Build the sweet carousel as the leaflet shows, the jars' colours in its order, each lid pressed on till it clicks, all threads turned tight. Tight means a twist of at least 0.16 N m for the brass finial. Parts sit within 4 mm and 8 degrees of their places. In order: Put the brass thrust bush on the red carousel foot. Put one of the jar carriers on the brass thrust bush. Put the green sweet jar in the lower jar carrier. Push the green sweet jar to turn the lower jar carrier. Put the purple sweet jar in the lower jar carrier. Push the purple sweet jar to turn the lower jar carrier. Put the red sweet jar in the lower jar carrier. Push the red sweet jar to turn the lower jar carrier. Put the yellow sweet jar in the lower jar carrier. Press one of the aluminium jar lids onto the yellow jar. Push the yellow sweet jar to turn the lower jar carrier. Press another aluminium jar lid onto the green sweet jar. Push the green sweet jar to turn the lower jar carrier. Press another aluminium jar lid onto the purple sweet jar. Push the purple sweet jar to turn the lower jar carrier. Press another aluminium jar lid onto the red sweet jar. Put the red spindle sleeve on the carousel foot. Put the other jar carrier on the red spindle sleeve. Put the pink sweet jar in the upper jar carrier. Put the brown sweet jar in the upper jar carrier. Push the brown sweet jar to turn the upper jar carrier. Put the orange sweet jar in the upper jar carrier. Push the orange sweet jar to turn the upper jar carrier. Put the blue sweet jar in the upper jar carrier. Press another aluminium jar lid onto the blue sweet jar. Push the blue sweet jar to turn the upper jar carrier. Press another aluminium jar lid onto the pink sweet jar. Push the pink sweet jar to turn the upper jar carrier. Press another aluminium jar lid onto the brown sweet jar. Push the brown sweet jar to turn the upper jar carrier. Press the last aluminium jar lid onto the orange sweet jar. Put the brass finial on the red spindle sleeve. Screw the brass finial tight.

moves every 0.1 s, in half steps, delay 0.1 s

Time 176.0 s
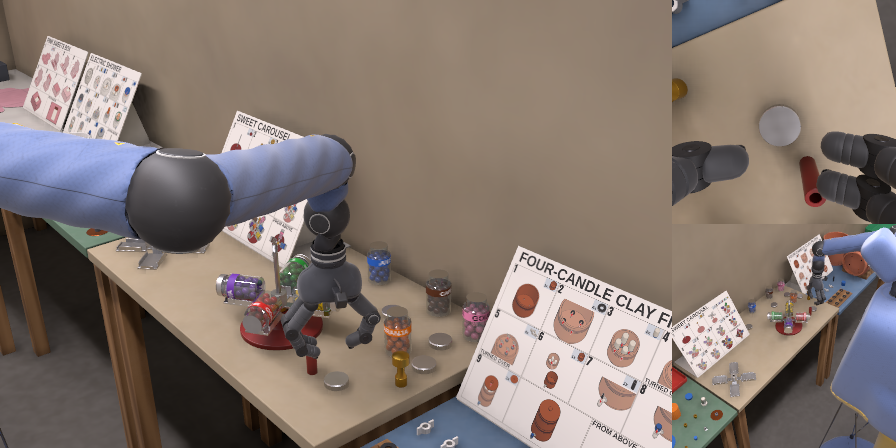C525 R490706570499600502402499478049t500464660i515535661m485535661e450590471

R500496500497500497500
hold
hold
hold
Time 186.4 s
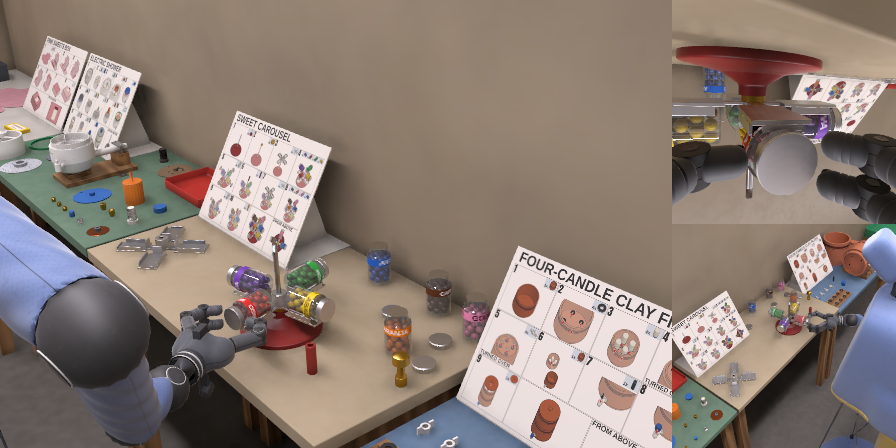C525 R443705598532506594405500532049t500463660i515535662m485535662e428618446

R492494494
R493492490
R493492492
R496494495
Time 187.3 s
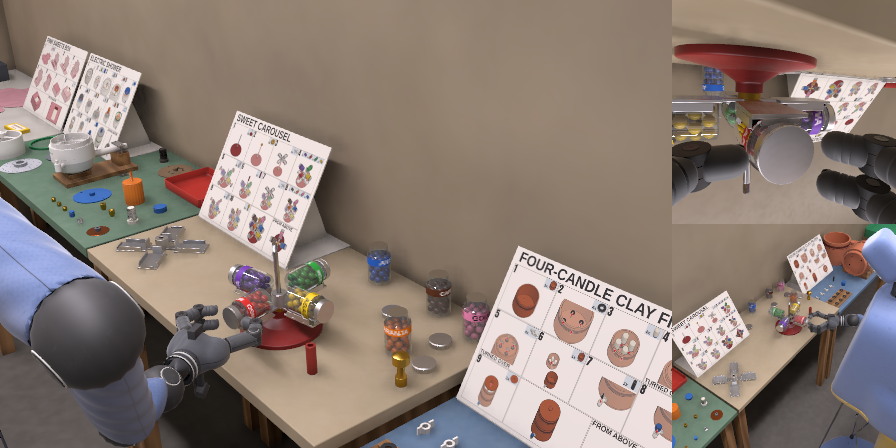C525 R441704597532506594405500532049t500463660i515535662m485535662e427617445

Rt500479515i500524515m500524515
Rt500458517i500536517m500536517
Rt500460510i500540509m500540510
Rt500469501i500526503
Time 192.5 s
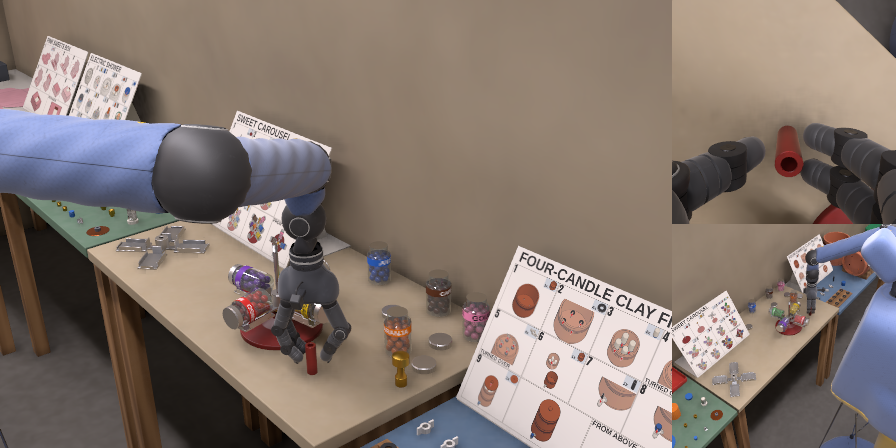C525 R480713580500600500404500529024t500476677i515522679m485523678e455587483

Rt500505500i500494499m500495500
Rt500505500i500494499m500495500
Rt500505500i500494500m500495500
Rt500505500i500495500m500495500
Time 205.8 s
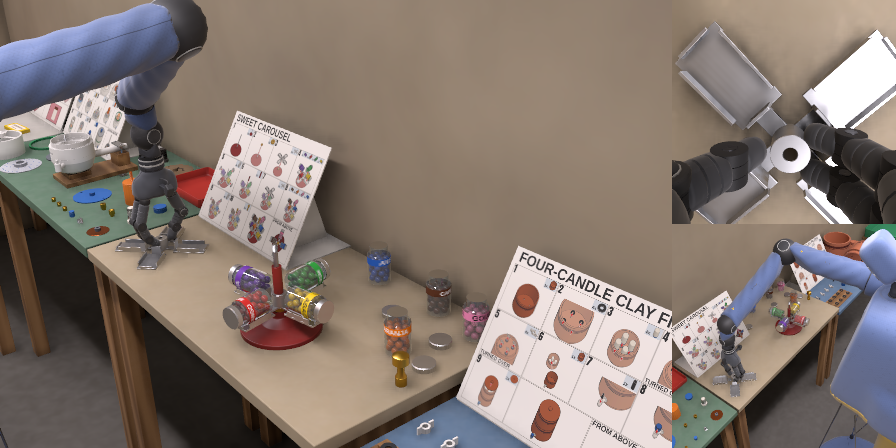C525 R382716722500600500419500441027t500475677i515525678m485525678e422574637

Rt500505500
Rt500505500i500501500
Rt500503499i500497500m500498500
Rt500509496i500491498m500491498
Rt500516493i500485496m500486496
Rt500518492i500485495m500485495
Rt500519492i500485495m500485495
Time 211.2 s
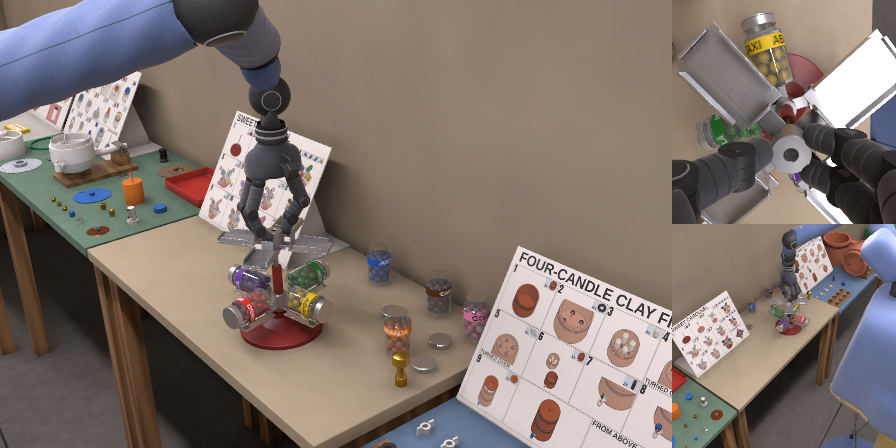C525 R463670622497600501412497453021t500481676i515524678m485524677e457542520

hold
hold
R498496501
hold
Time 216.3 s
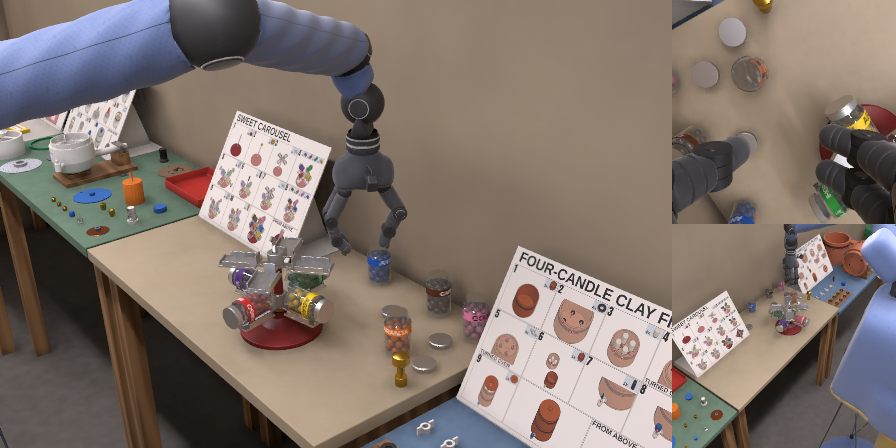C525 R509671605497600502401498490052t500462676i515537678m485537678e458549514

R604524498499524496500
R604528500499524496500
R605530502499522496500e520564580
R604534505499522496500e518576589
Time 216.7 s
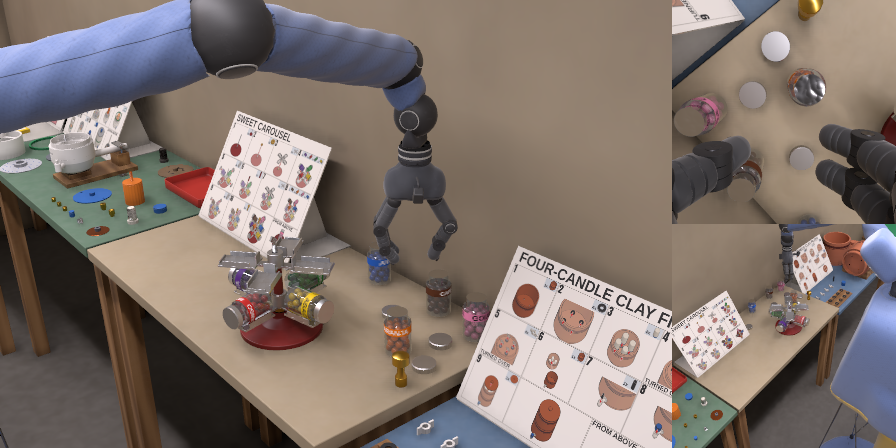C525 R532677604498600501400498507052t500462676i515537678m485537678e461555527

R596542507498524494500
R586546508498522494500
R562542506498516494500
R537532506499512496500
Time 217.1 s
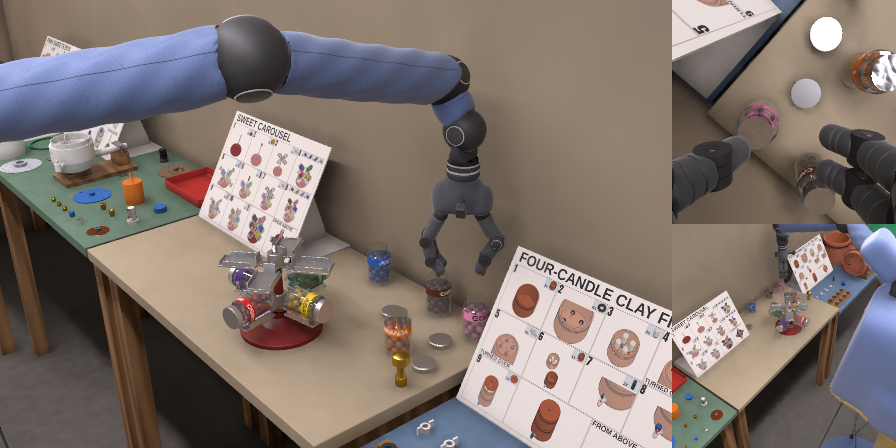C525 R553686605498600501403498524052t500462676i515537678m485537678e464569545

R516516504
hold
hold
hold
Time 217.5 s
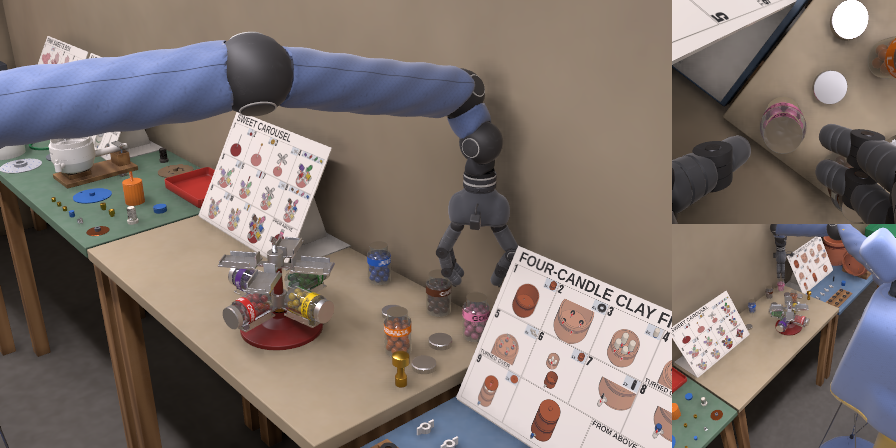C525 R559691606499600500404499529052t500462676i515537678m485537678e464575553

hold
hold
R496510501
R498522499
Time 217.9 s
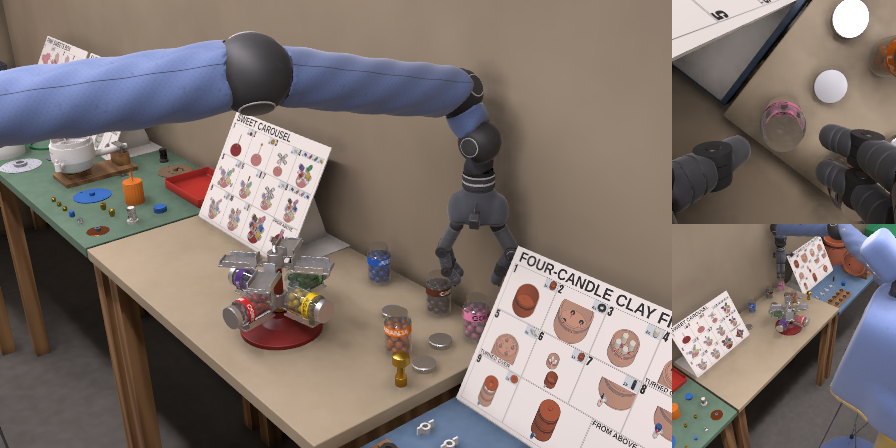C525 R559691606500600500404500529052t500462676i515537678m485537678e464575553

R499534498
R499540498499502498500
R498536501
R496528499
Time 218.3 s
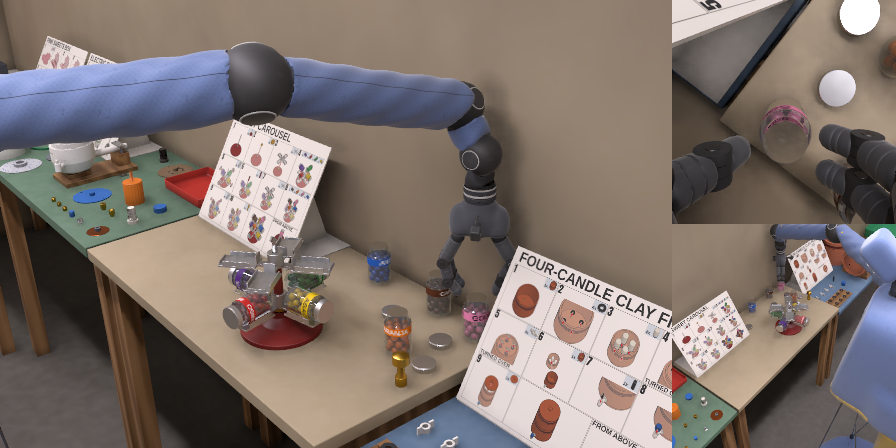C525 R559698606500600500404500529052t500462676i515537678m485537678e464580555

R494518500
R495510497
hold
R496498499
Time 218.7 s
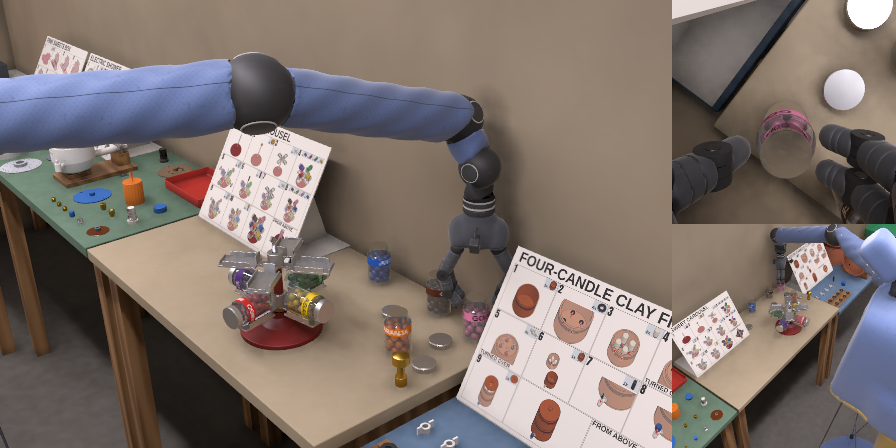C525 R559703606500600500405500530052t500462676i515537678m485537678e464583555

Rt500504500i500495500m500496500
Rt500505500i500494500m500495500
Rt500505500i500494500m500495500
Rt500505500i500494500m500495500
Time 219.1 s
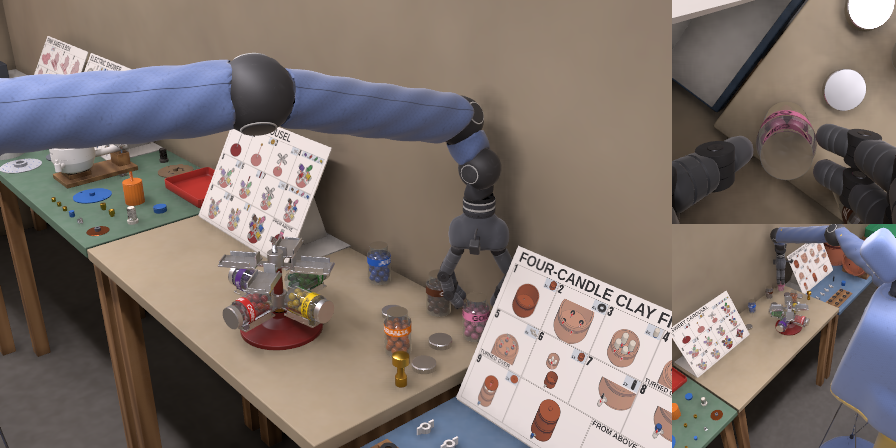C525 R559703606500600500405500530046t500465676i515533678m485534678e464583555

Rt500505500i500494500m500495500
Rt500505500i500494500m500495500
Rt500505500i500494500m500495500
Rt500499500i500499499m500495500
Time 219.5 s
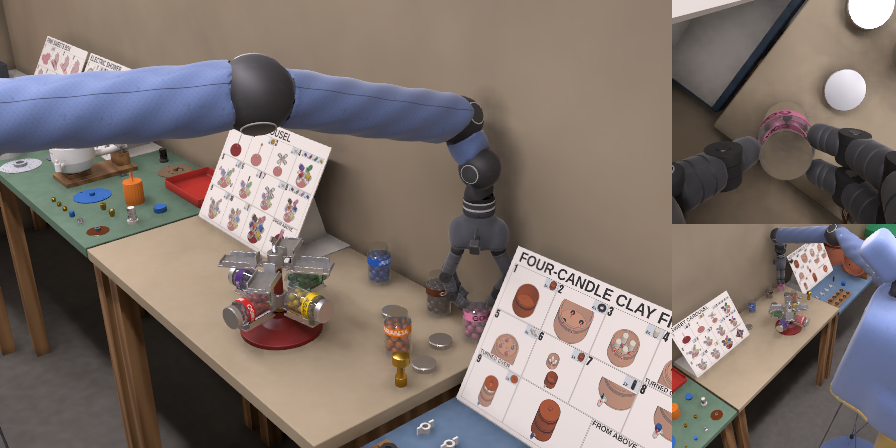C525 R559703606500600500405500530035t500471677i515527679m485528678e464583555

Rt500499500m500499500
Rt500512497i500490497m500493498
Rt500524492i500482495m500485495
Rt500527489i500479493m500482493
Rt500527488i500476491m500479492
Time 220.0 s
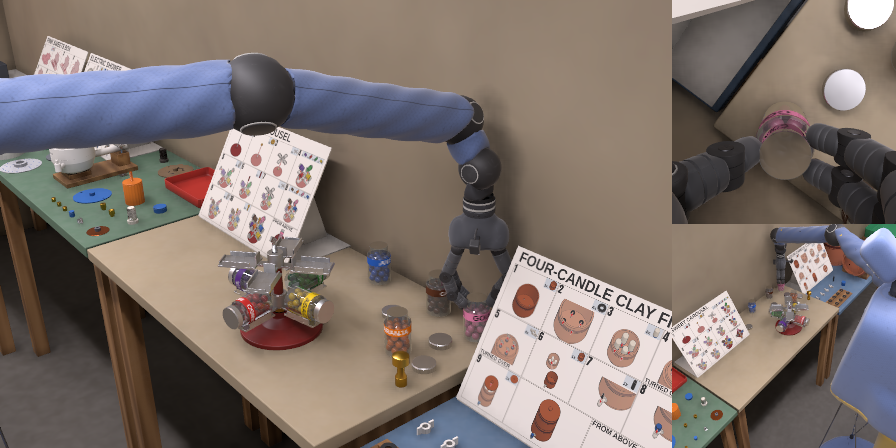C525 R559703606500600500405500530031t500473677i515527678m485526678e464583555

Rt500526489i500474491m500478492
hold
R496500499
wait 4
R493490498
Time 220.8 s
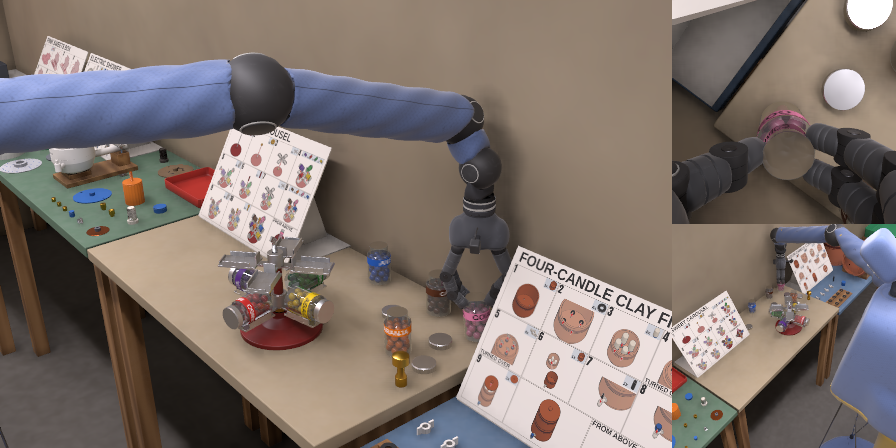C525 R559703606500600500405500530029t500475676i515526678m485526678e464583556

R488480495503500497500
R476466490512498497500e507464425
R462456484517498495500
R451452483521498494500
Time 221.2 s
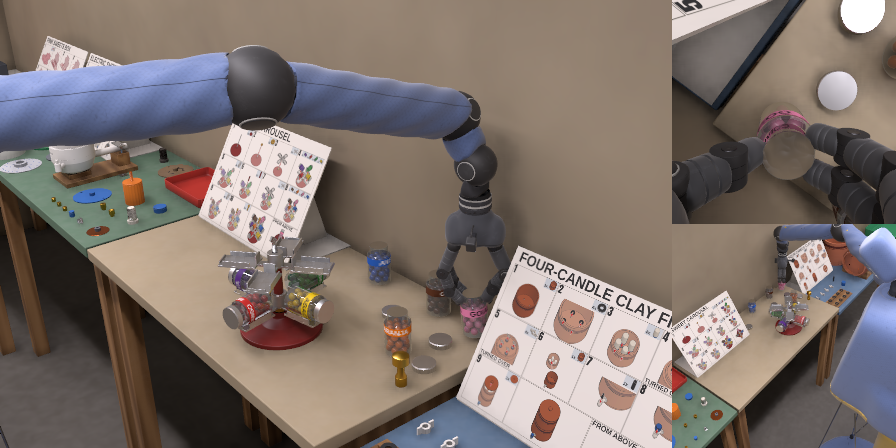C525 R557699604502600505404500529029t500475676i515526679m485525678e465578546

R445458483523498493500
R443460484525498494500
R440462482527498494500
R435462480529498493500
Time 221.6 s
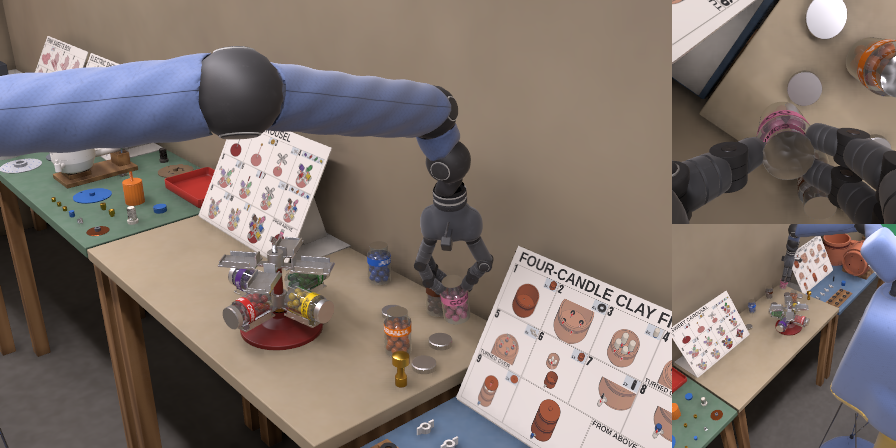C525 R546690602507597521404501528029t500475676i515526679m485525678e463572515

R429460477532498495500
R425458479532498495500
R422458477533496492500e444526362
R418460478535496492500e435526365
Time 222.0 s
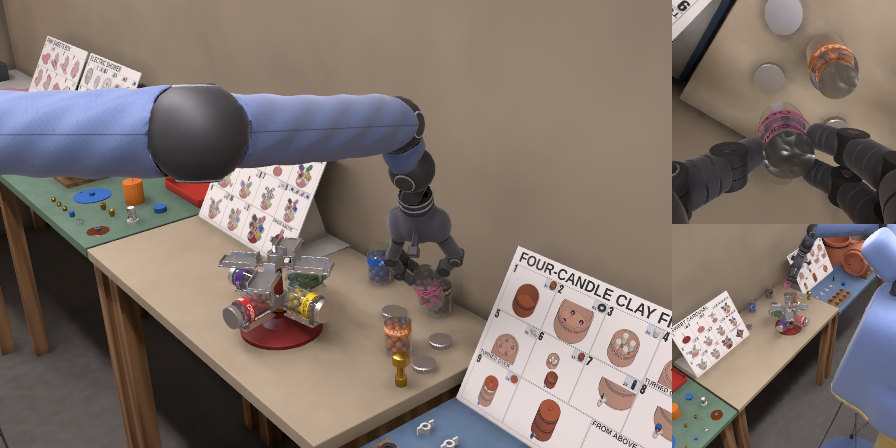C525 R532683597512590541404501527029t500475676i515526679m485525678e455574484

R413462476538496493500
R410464477538496493500
R409462475539496492500
R406468478541496492500e410538387
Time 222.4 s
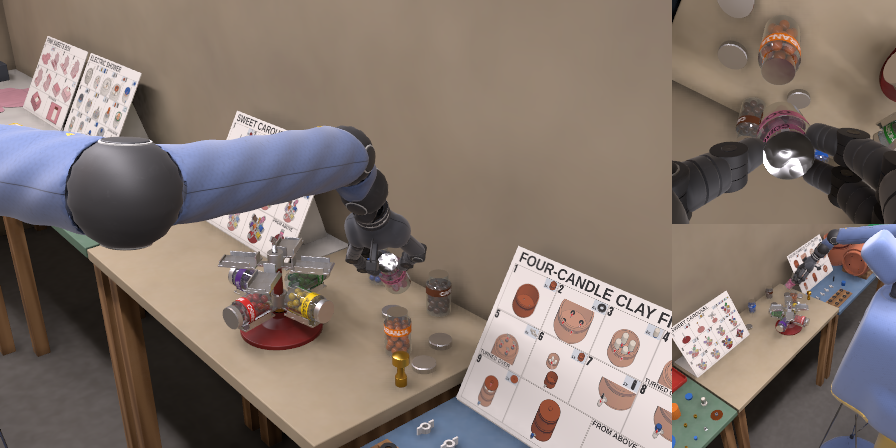C525 R514675593517576562403501526029t500475676i515526679m485525678e440581455

R402472479541496490500
R401474482541496490500
R399482482539496492500m500477491
R399486484541496492500
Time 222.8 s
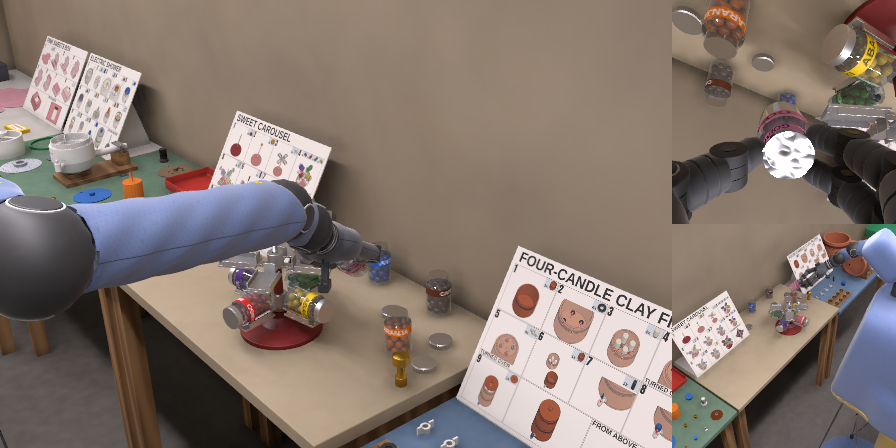C525 R495669588520555581403500524029t500475676i515526679m485525678e421588433

R398494487541496490500
R397502491541496490500
R397510497541496492500
R400522501541496492500
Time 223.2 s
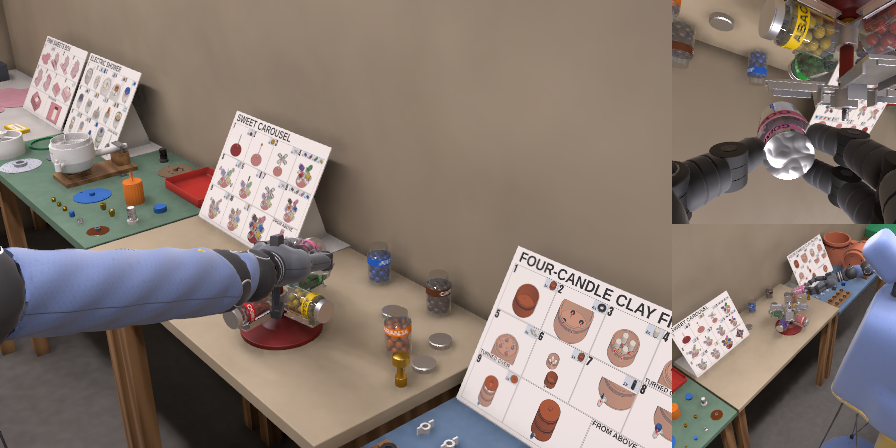C525 R474667587521530593402500522029t500475676i515526679m485525678e407592422

R405534503539496492500
R418538506535498492500
R440534508529498493500
R461526508519498494500
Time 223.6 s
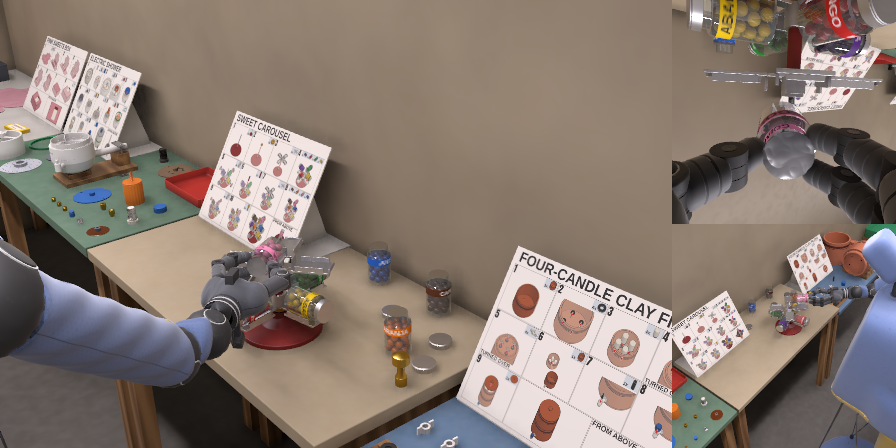C525 R456673587521505598402500521029t500475676i515526679m485525678e410594424

R480512504
R490502501504500499500
hold
hold
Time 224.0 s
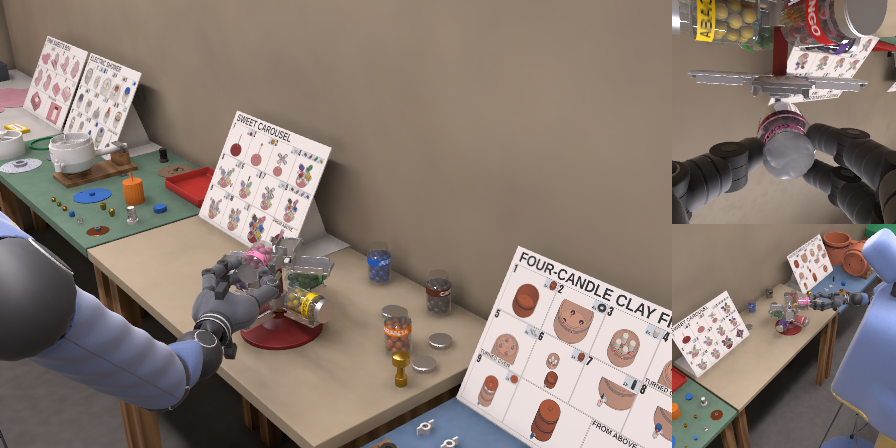C525 R453676588520498598402500520029t500475676i515526679m485525678e416597429

hold
hold
R499498502
R499498504
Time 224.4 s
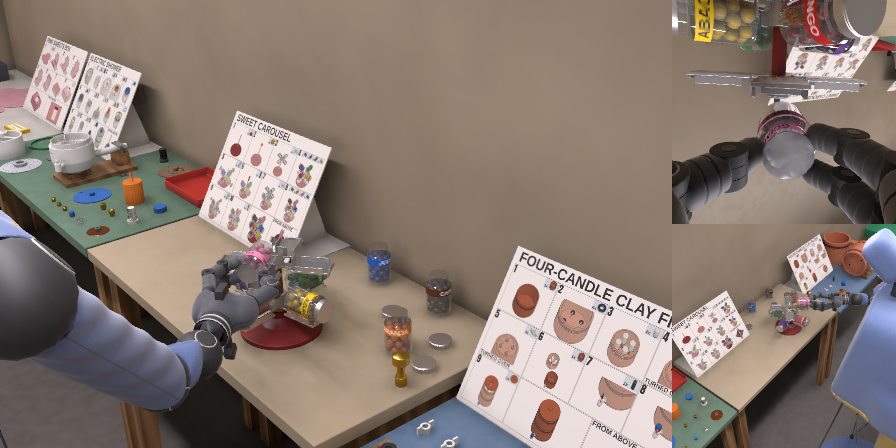C525 R453676588520498598402500520029t500475676i515526679m485525678e417597430

R499496502
hold
hold
R500502500502498499500
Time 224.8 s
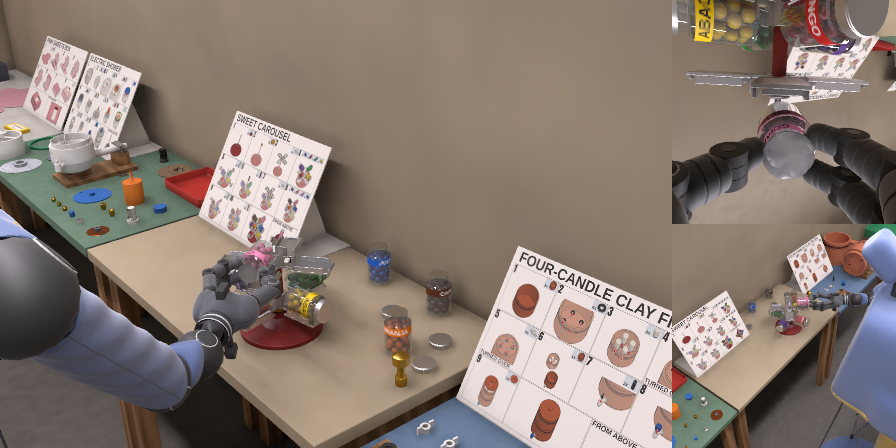C525 R453676588520498598402500520029t500475676i515526679m485525678e417597430

R502508499500496500500
R506514498500496500500
R506516500500496500500
R503516503e509512510
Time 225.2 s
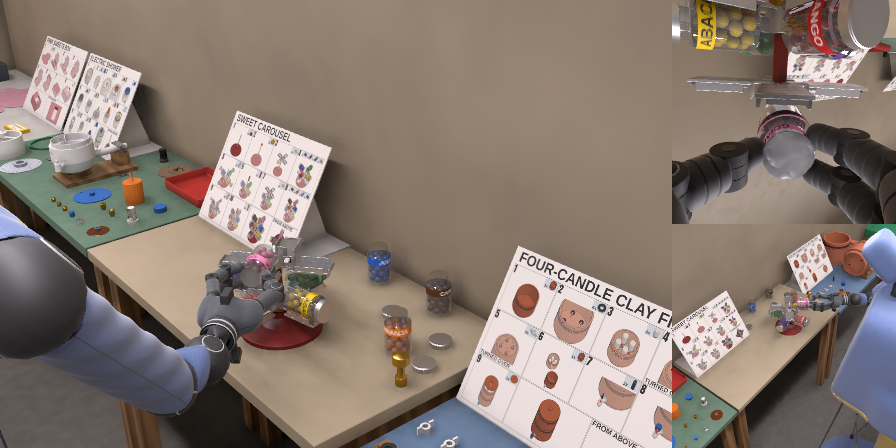C525 R454679588517498599401500517029t500475676i515526679m485525678e419598432

R502512506e506512505
R499510504e503512503
R497504505499500498500t500519493i500480493m500482494
Rt500507498i500493498m500494498
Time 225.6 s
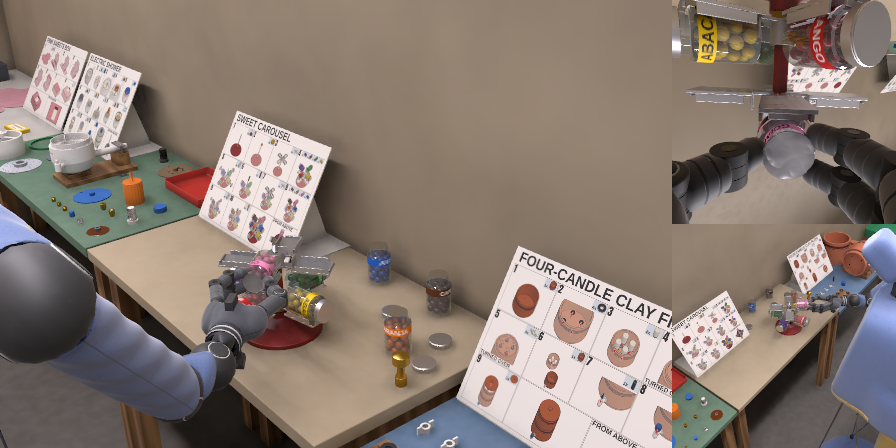C525 R455682589517498599401500517029t500475676i515526679m485525678e419600433

Rt500499500i500501500m500501500
Rt500498500i500502500m500502500
Rt500497500i500503500m500503500
Rt500497500i500504500m500504500
Rt500490500i500510499m500510500
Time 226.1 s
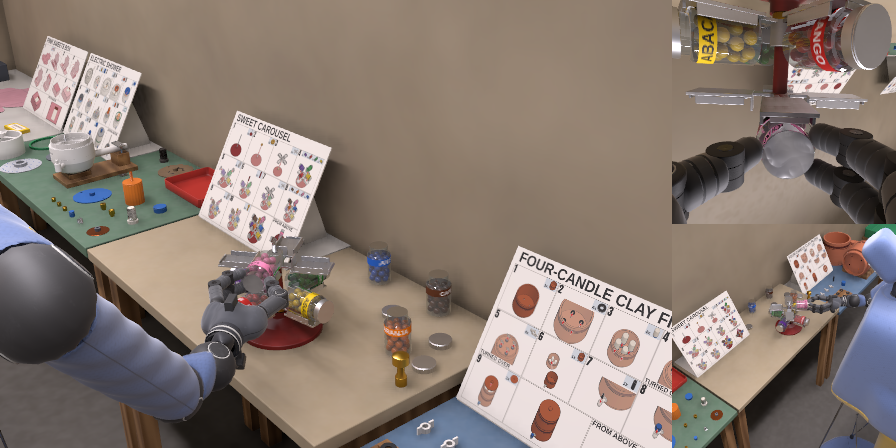C525 R455682589517498599401500517034t500472676i515529679m485528678e420600433

Ri500508499m500508500
Rt500494500i500504499m500505500
hold
hold
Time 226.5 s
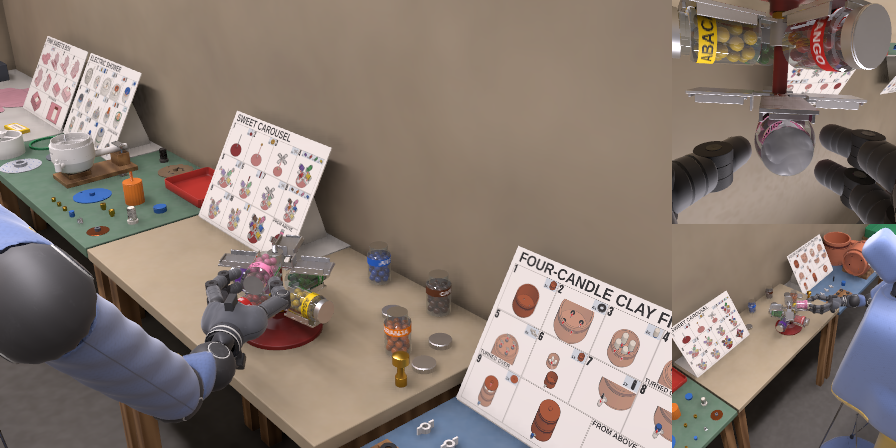C525 R455682589517498599401500517052t500462676i515537678m485536678e420600433

R490496501498502501500
R480496502496506501500
R462496505496510501500
R448498507494510502500
R434498516496508501500
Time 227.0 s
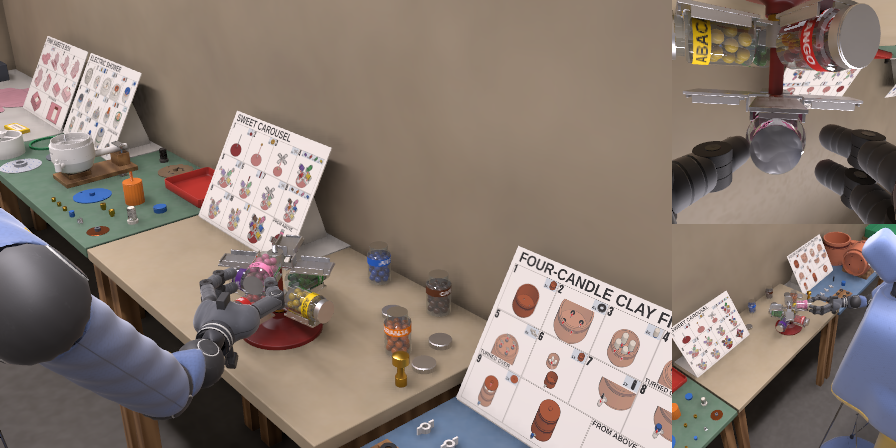C525 R451682589521500598402500521052t500462676i515537678m485536678e418600432

R426498524
R423498535
R426496545
R431498556
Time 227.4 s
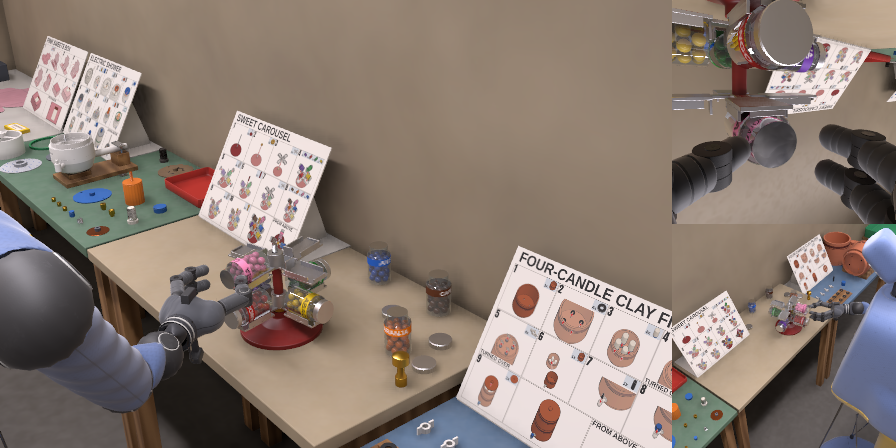C525 R437682594524502597403500524052t500462676i515537678m485536678e419603433

R440498566
R451498575
R460496577
R474496573
